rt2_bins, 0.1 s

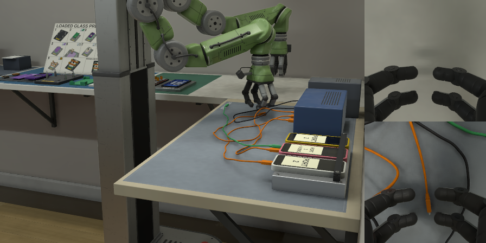R 382 17 881, 0 0 -100, -75 66 0, 23, tips 18 -20 130, 18 19 131, -18 19 131, -18 -19 131. L 365 441 919, 0 0 -100, -1 100 0, 18, tips 18 16 130, 18 -17 130, -18 -17 130, -18 17 130. Base. Camera 714 -1482 1251, -37 89 -26, 93 38 -2

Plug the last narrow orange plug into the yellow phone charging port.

0 130 127 125 127 128 134 222 128 129 128 128 128 128 128 128 128 128 128 128 128 128 128 128 128 128 220 128 128 128 128 128 128 128 128 128 128 128 128 128 128 128
